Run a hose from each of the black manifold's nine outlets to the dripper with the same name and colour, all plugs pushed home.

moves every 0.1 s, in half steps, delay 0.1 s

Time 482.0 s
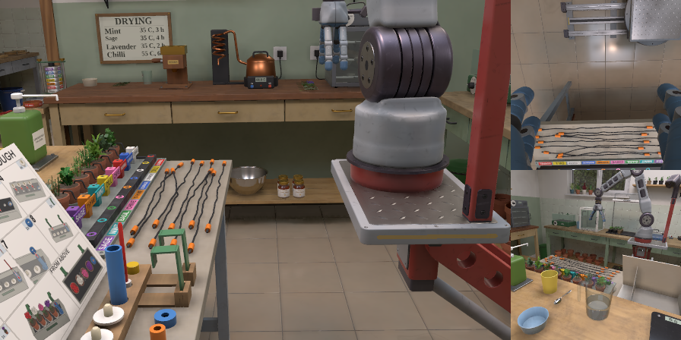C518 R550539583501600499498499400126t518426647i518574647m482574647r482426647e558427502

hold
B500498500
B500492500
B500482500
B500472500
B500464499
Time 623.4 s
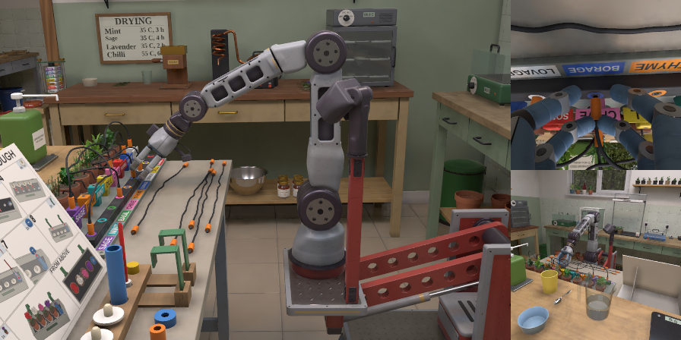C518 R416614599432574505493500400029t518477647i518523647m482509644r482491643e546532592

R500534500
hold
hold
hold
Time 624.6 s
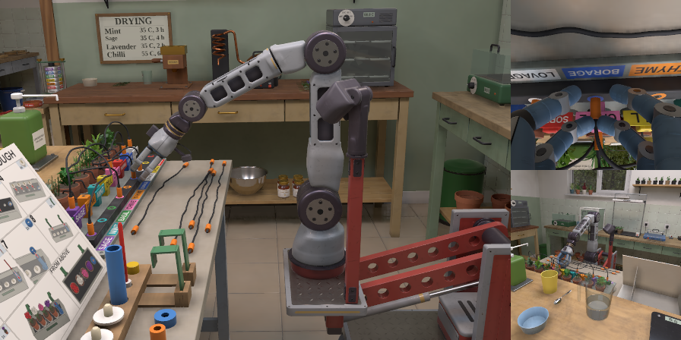C518 R416615599434575505493500400029t518477647i518523647m482508644r482491644e545532592

Rm500517504r500484504
Rm500520504r500482504
R500498500m500508502r500492502
R507492499m500499500r500501500
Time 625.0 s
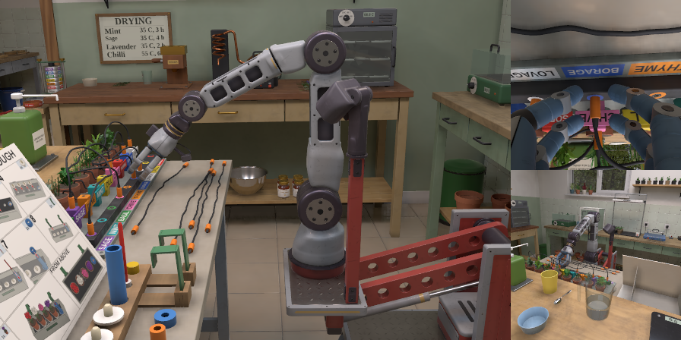C518 R416614599434575505493500400026t518479647i518521647m482524647r482476647e545532592

R520478497r500504499
R539462491496502498500m500496499
R558446481494506494500
R570438467486514488500r500501500
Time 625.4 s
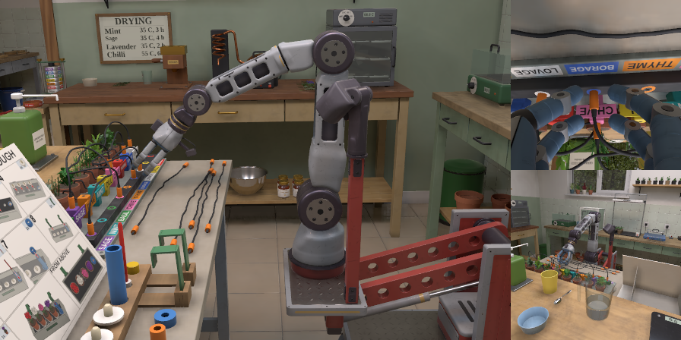C518 R421609598435576504493499400025t518479647i518521647m482521647r482479647e551532591

R577438453475522478500
R578446439467530469500
R576452429459534462500
R572462420455538460500
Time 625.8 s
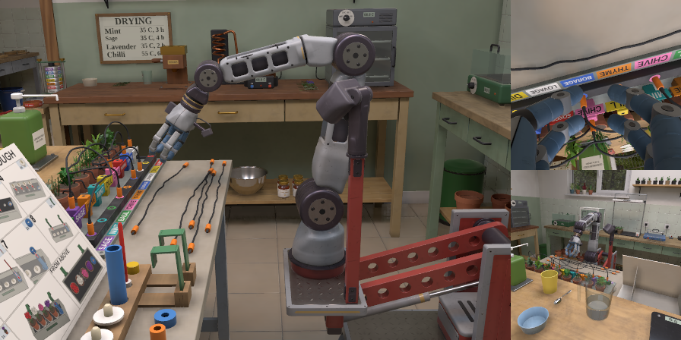C518 R439597586450587499471482406025t518479647i518521647m482521647r482479647e564534593

R569472417453540457500
R565482412453540457500
R561490410453540457500
R558498408455540458500
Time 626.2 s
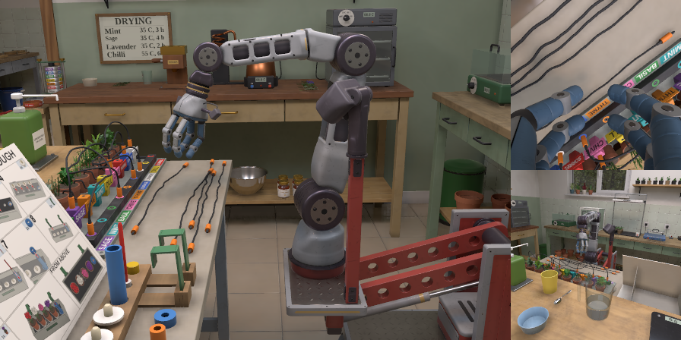C518 R453592569473594481440468427025t518479647i518521647m482521647r482479647e563534595

R552508410453540457500
R548516410453540457500
R545524411452540459500
R543534414452540459500
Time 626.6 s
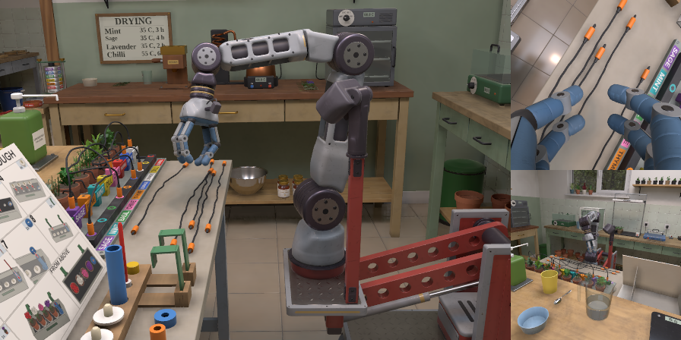C518 R464594550491590457414471457025t518479647i518521647m482521647r482479647e562534595

R539544419452540459500
R532556427455538458500
R527566437457536461500
R519568456465532468500
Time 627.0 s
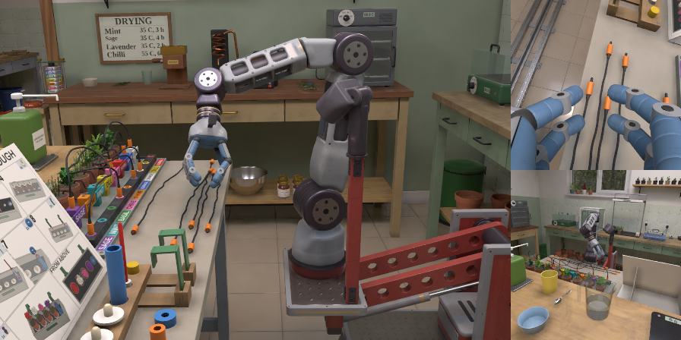C518 R471604535499574433401488488025t518479647i518521647m482521647r482479647e561534595

R509562475472526476500
R501544489482516483500
R499522497490508493500
hold
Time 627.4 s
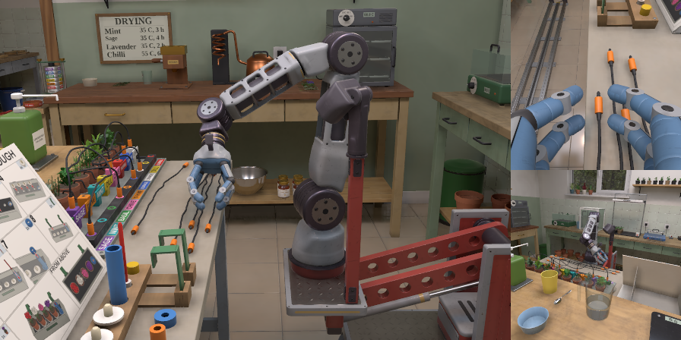C518 R472613531499564423400500502025t518479647i518521647m482521647r482479647e558533594

hold
hold
R498506495t500504500i500496500m500496500r500504500
R496512491t500505500i500495500m500495500r500505500
R495514488501500498500t500505500i500495500m500495500r500505500
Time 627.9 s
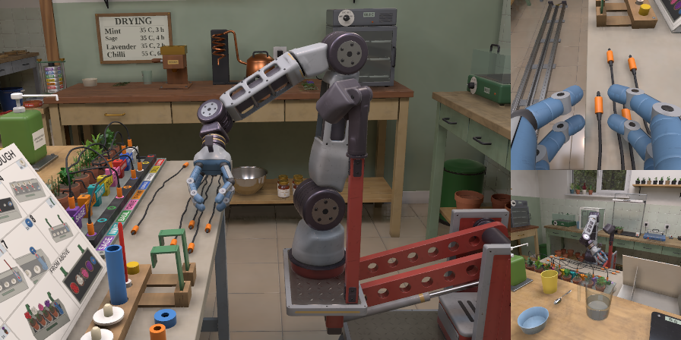C518 R472613530498564423400500502022t518481647i518519647m482519647r482481647e557533594

R497512489t500504499i500494498m500494498r500506498
R497512489t500514495i500480492m500480492r500520492
R498514492t500502499i500496499m500496499r500504499
R497514494t500508497i500489496m500489496r500511496
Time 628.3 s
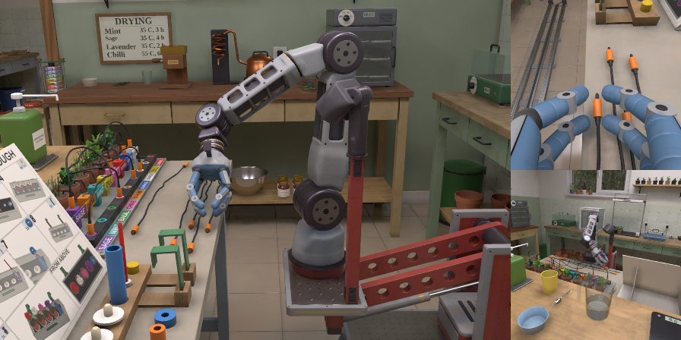C518 R472616529499564423400501502008t518488645i518511645m482511645r482489645e555533594

R498514495t500494503i500509504m500508504r500492504
R498518495t500495502m500507503r500493503
R500522496
R500520496
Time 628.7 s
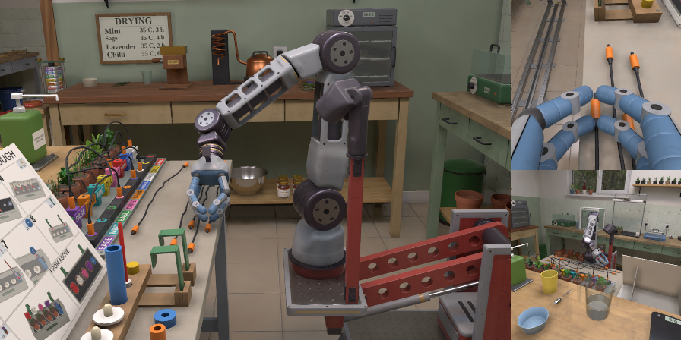C518 R471619527499564423400501502006t518488646i518510645m482511646r482489646e552532594

R501516498
hold
R500506500
Rr500499500
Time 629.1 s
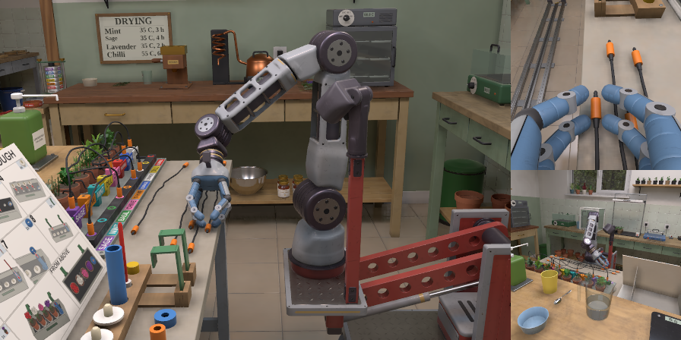C518 R471622527499564423400500502013t518486646i518514647m482514646r482486646e551532593

Rm500501500
hold
Rt500492500i500509500m500482491r500519491
Rm500481491
Rt500493500m500484493r500517492
Rm500487494
hold
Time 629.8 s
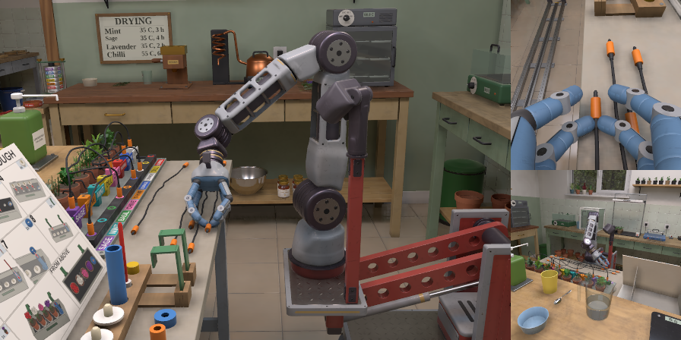C518 R471622527499564423400501502028t518478646i518522647m482509644r482491644e550532593

hold
hold
Rr499513494
Rr499513494
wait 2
R496482503
R492462507504498502500
R483436516509492509500
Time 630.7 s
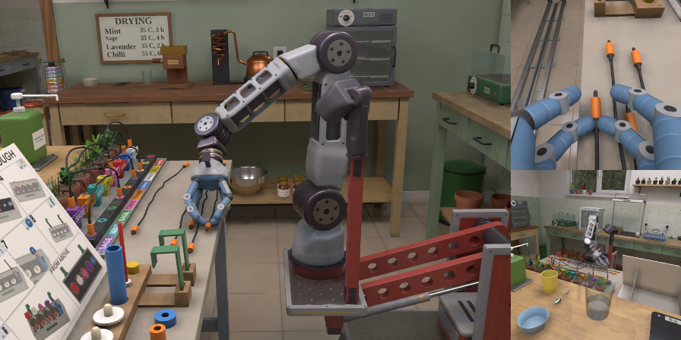C518 R471620527499564423400501502030t518477646i518523647m482509644r482491644e551532593

R471424525517484516500
R458420537527474526500
R449428545535466532500
R442438550539462537500
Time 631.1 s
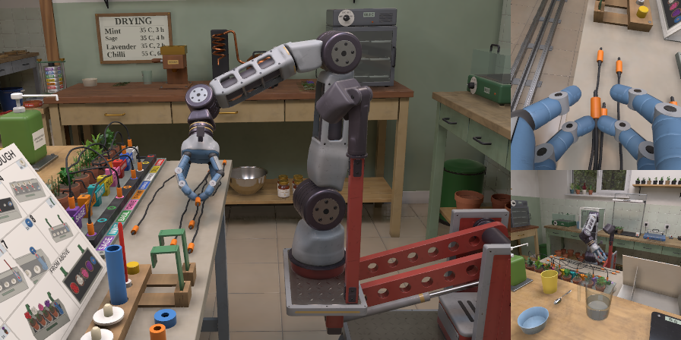C518 R464606533499574433401488488030t518477646i518523647m482509644r482491644e554533594

R437448555540460539500
R433456557540460539500
R431462558540460539500
R429468562540460539500
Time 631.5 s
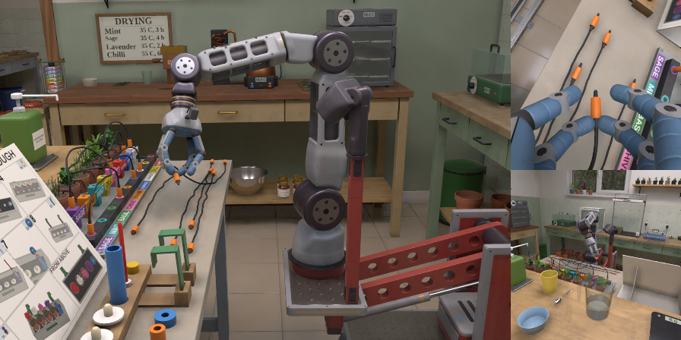C518 R451596545493589455415471456030t518477646i518523647m482509644r482491644e549532593

R426474563542462540500
R423480563542462540500
R422486562540462539500
R420492566540460539500
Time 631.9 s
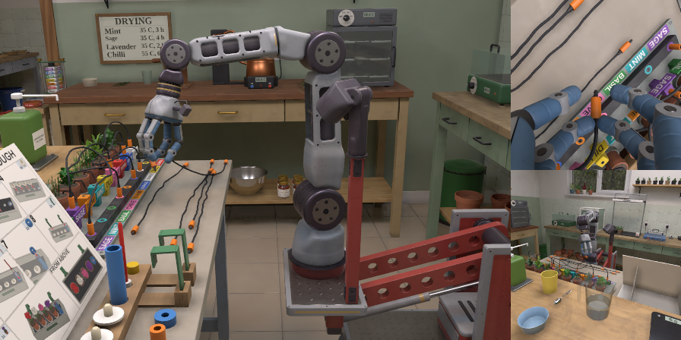C518 R436591558477594477440467427030t518477646i518523647m482509644r482491644e543532592

R418498565542460540500
R414506563542460540500
R414514561540462539500
R412524555538464539500
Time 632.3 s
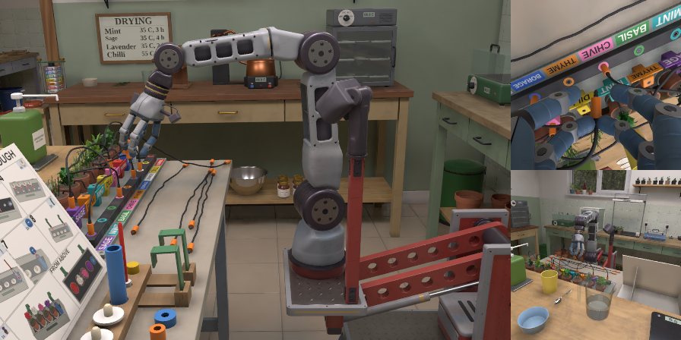C518 R418590572456590493472479406030t518477646i518523647m482509644r482491644e540532591

R417534546536466535500
R433538532528474528500
R452534518519482519500
R475522505510490512500
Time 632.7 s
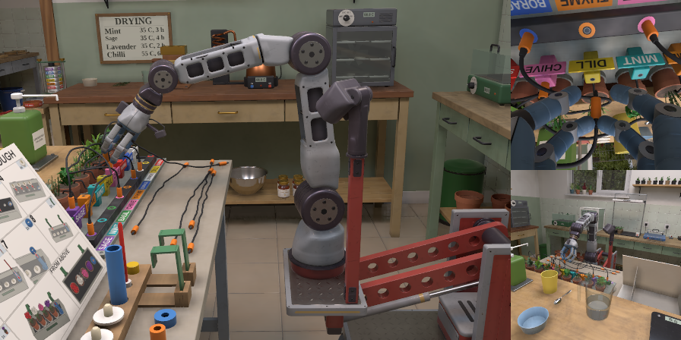C518 R401597581438578501496498400030t518477646i518523647m482509644r482491644e533533591

R491512500504496505500
R500502500
hold
hold
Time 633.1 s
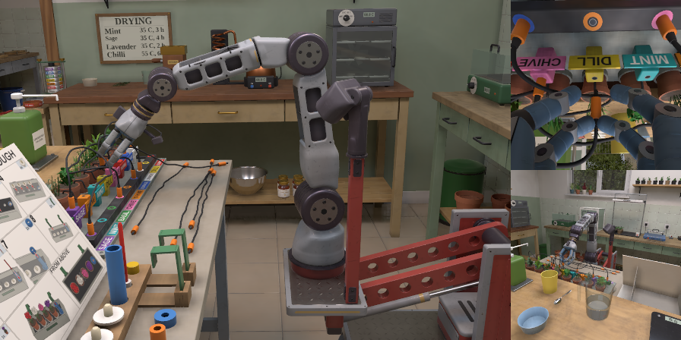C518 R400598581436577501498500400030t518477646i518523647m482509644r482491644e533533590

hold
R499518502502500510500
R497532501503500515500
R498534499502500513500
R498522499
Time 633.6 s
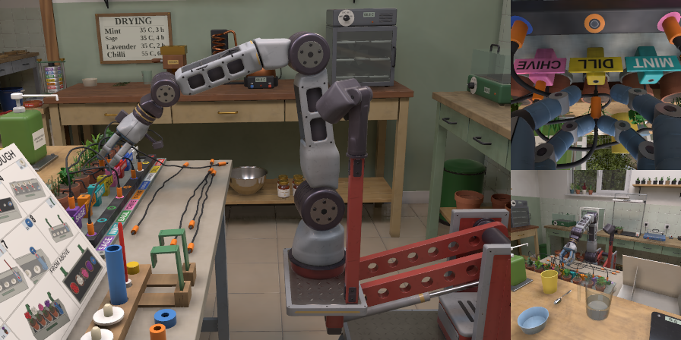C518 R400601581432574502498501400030t518477646i518523647m482509644r482491644e534532591

R500516500
R500514500
R500510500
hold
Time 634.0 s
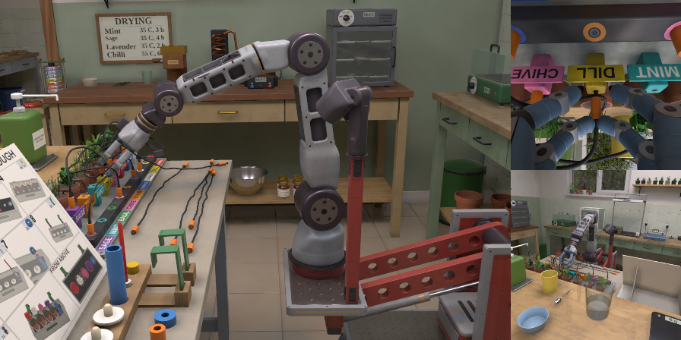C518 R400604581430572502498501400030t518477646i518523647m482509644r482491644e533533590

hold
R500510500
R500518500
R500524500
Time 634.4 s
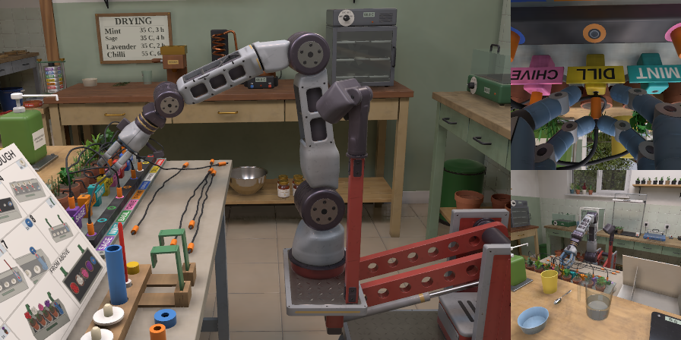C518 R400605581430571502498501400030t518477646i518523647m482509644r482491644e533533590

R499530502
R497532501
R498536499
R500536500
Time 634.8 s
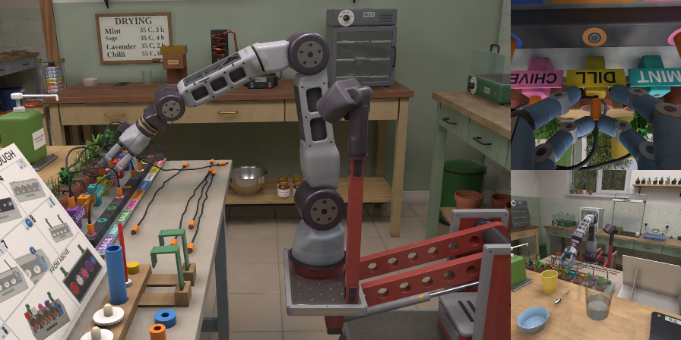C518 R399606581429570502498501400030t518477646i518523647m482509643r482491643e533532590

hold
hold
hold
hold
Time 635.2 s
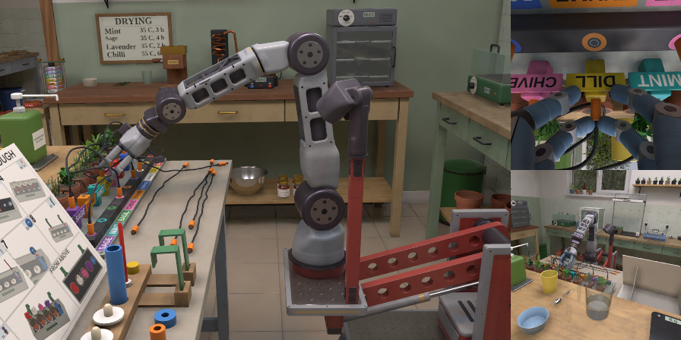C518 R400608581429570502498501400030t518477646i518523647m482509643r482491643e533533590

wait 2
R497510501
R497496501
R498494499
R498496499
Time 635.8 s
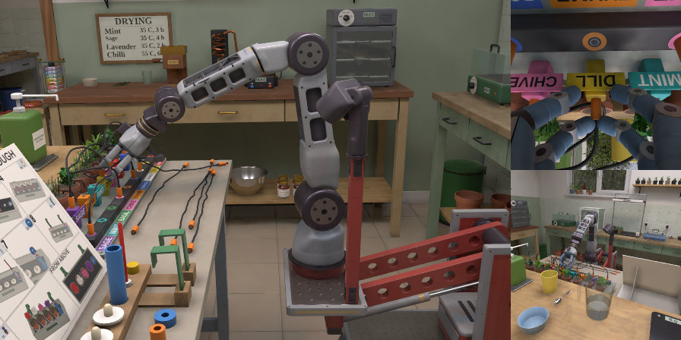C518 R400607581430571502498501400030t518477646i518523647m482509643r482491643e533533590

hold
hold
Rt500478500i500517500m500511499r500489499
Rt500470500i500521501m500513501r500487501
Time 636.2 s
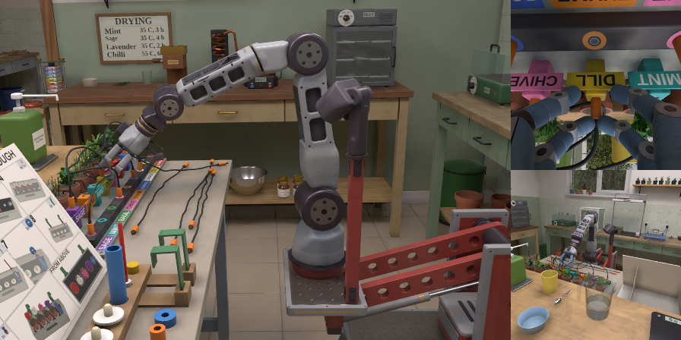C518 R400607581431572502498501400030t518477646i518523647m482509644r482491644e533533590

Ri500521501m500517503r500483503
Ri500518499m500521504r500479504
Ri500512499m500522503r500478503
Rm500521502r500479502
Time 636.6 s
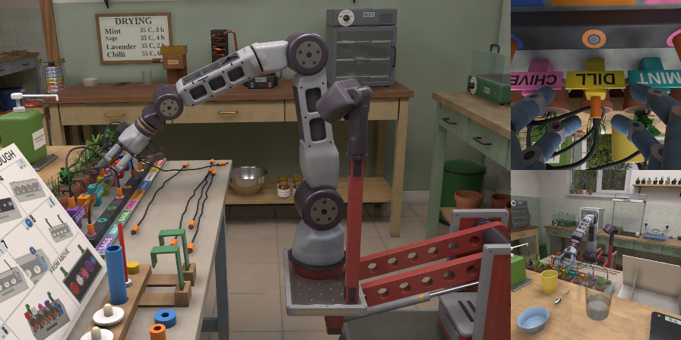C518 R399607581431572502498501400083t518448647i518547647m482528647r482472646e533533590

Rm500520500r500480500
Rm500514499r500486499
hold
Rm500504499
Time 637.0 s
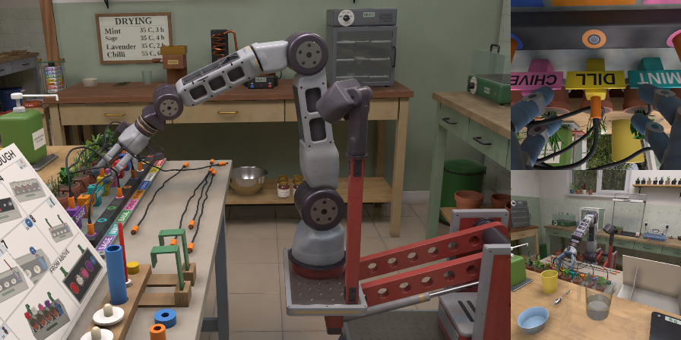C518 R399607581431572502498501400088t518448647i518552647m482550647r482450647e533533590

hold
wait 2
R517484502t500505500i500497500m500496500r500504500
R537466506t500509500i500494500m500493500r500507500
R564446516501498494500t500512500i500490500m500490500r500510500
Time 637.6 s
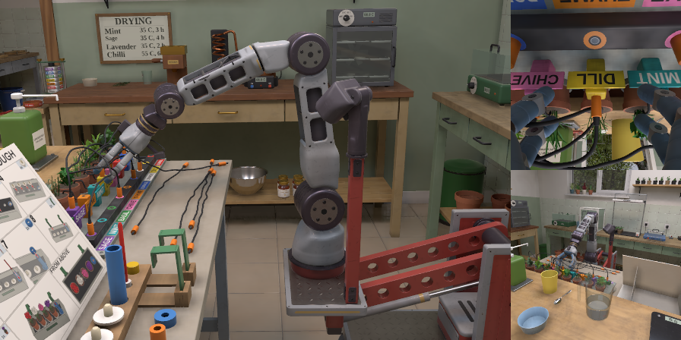C518 R403603581430572502498501400082t518452647i518550647m482549646r482451647e537532591

R583440528503496486500t500509500i500489500m500489500r500511500
R597438547508492472500i500488500m500488500r500512500
R602446563513488459500t500503500i500488500m500488500r500512500
R599460578515484447500t500505500i500488500m500488500r500512500
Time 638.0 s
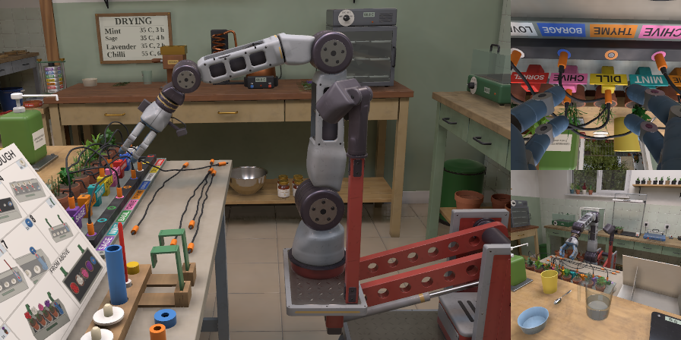C518 R418593588440580502502504400062t518461647i518539647m482538646r482462647e549532592

R595472586518484440500t500508500i500488500m500488500r500512500
R588486594519482435500t500510500i500488500m500488500r500512500
R583496599520482433500t500511500i500495500m500495500r500505500
R577508602520482433500t500511500i500495500m500495500r500505500
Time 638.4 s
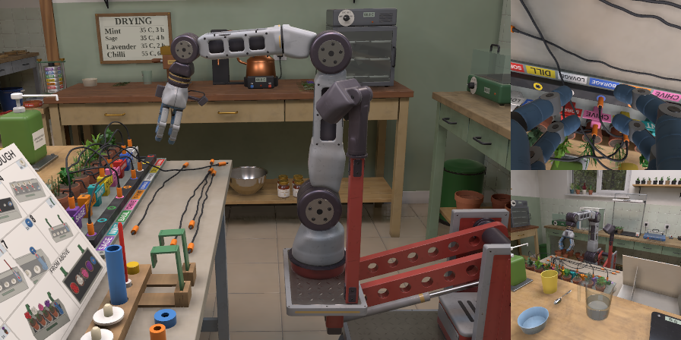C518 R438589605475597507518512402040t518470647i518525647m482524647r482476647e549532591

R572516604521482434500t500504499i500493498m500493498r500507498
R567526604521482434500t500515494i500474490m500474490r500526490
R563536604521484434500t500502500i500498500m500499500r500501500
R556548600521484434500t500508499i500492498m500492498r500508498
